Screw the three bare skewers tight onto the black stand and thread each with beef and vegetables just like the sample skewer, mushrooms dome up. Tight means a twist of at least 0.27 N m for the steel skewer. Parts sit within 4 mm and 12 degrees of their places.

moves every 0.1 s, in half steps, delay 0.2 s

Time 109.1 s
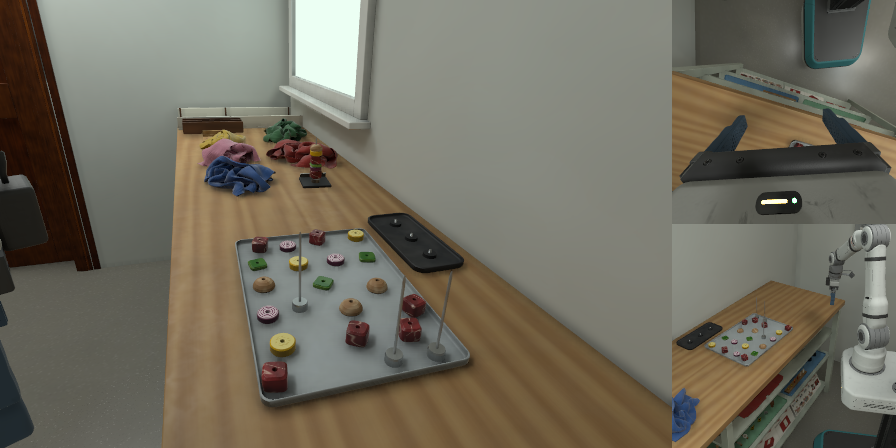C524 R448548301499600500433499574110e376440333

hold
B503500496
B511500487
B521499472
R504502502 B531499455
B539499440
R498500498 B546498427
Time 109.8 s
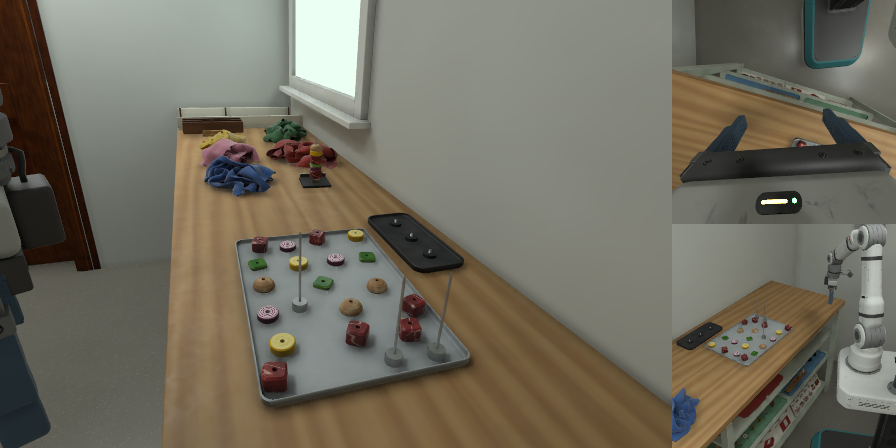C524 R452548301500600500436499577110e382440336

R500500498 B551496416
B552496410
B550496409
B546494414
B539494426
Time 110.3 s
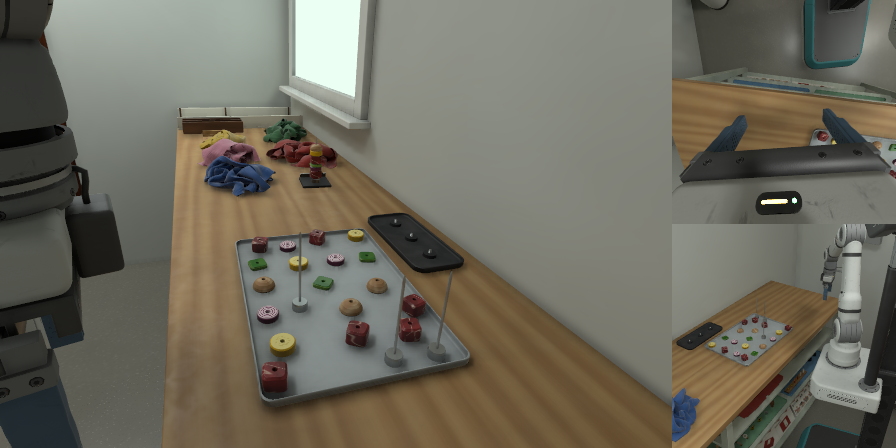C524 R462547295500600500452500588110e400440343

B529494440
B519492462
R500500500 B508489489
R503502501
hold
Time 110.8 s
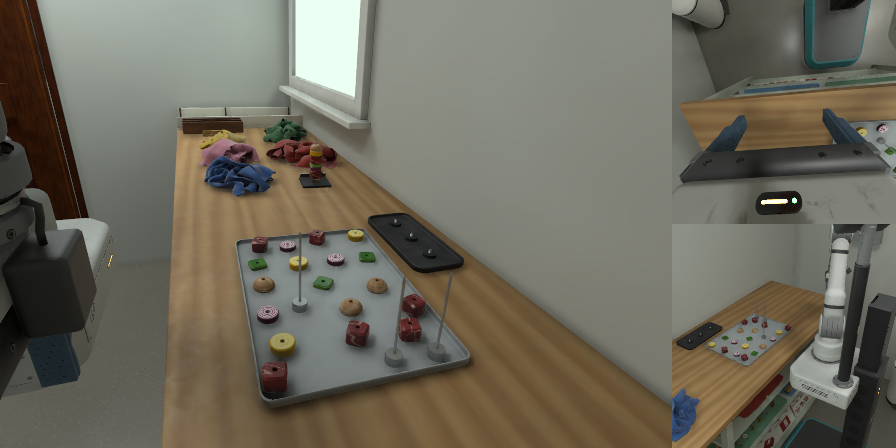C524 R464548286499600501467499595110e410440344

R501498502
hold
hold
hold
R505500522500500500460 B500500500
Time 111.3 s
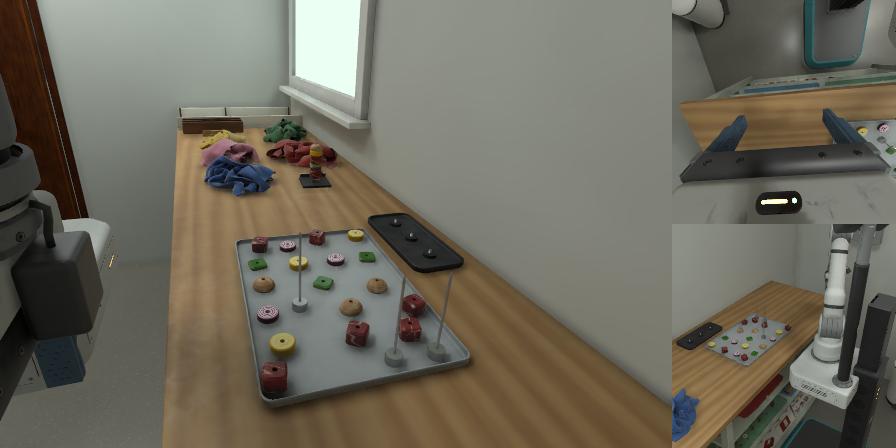C524 R464548287500600500467499594110e410440344

R513502547497500499460
R519502579497500499460
R524500601500500500460
R526502612502500499460
R528502616502500499460
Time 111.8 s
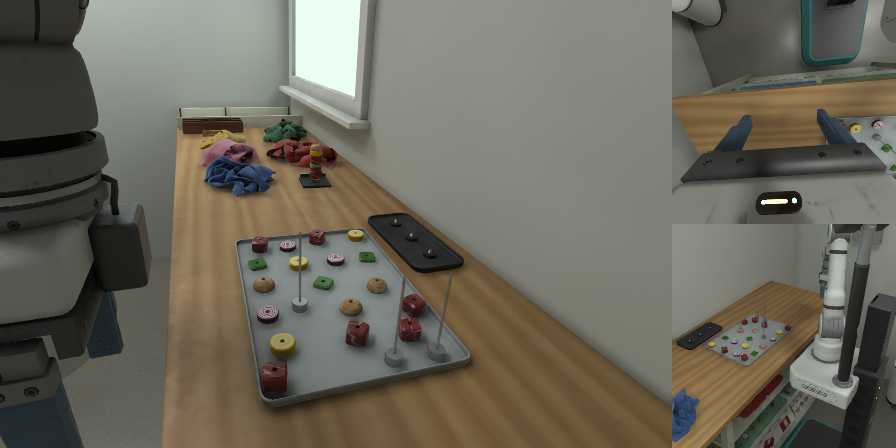C524 R467548301500600499467501595085e408438351

R528502616502500499460
R527502614502500499463
R527502614
R528502616
R528502616
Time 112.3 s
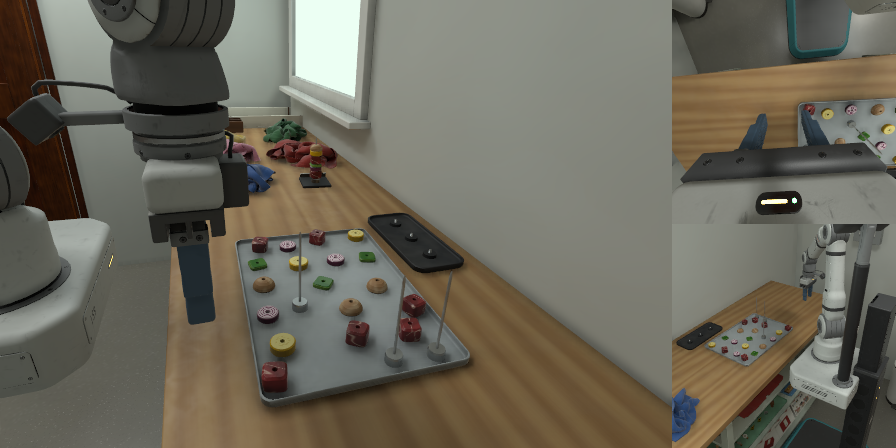C524 R474549331500600499467501595040e404436360

R530502615
R528502616
R528502616
R528502616
R529502613
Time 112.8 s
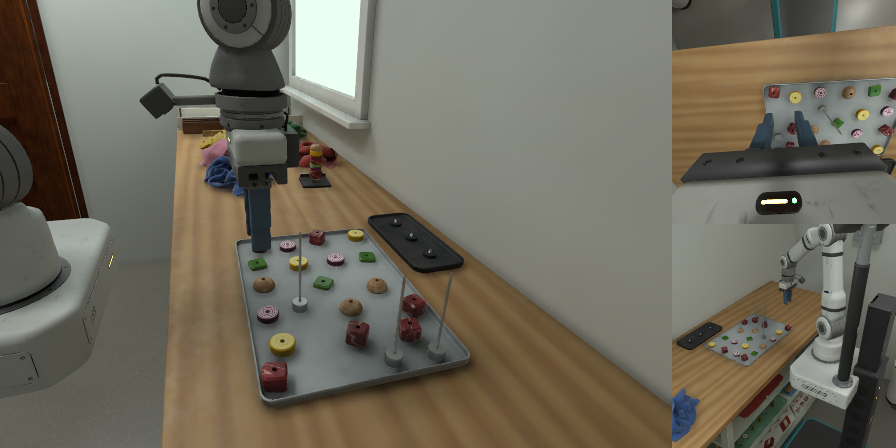C524 R482549360500600499467501595030e406436366

R527502610
R525502604
R520502580
R513502553
R508500525
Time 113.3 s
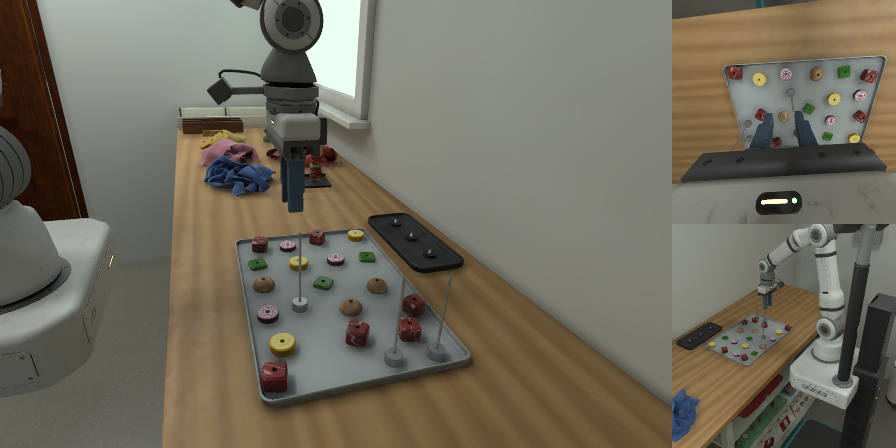C524 R488550387500600499467501595030e413438372

hold
hold
R500500500
hold
hold
R498520496
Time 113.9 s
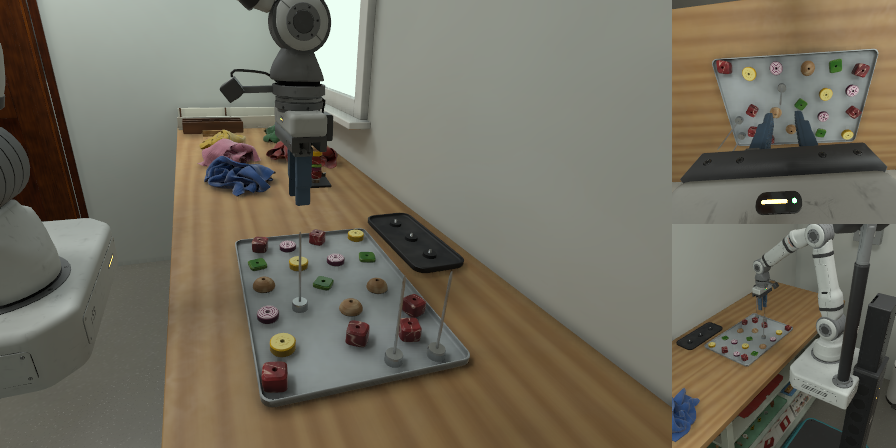C524 R489550390500600500467500595030e414438373

R499544492503500501500
R500570489
R501582491
R500590494
R499588498
